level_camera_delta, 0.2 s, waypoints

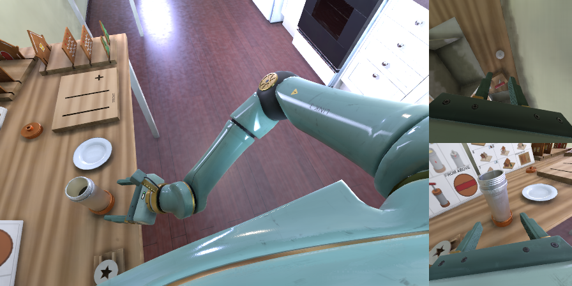R -253 527 157, -92 38 9, 10 -1 100, 82. L -770 313 -165, 0 100 0, -97 0 26, 36. Base. Camera 589, 0 85 53, 100 0 0

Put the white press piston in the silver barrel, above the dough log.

R500500500 L500537498 B500500500
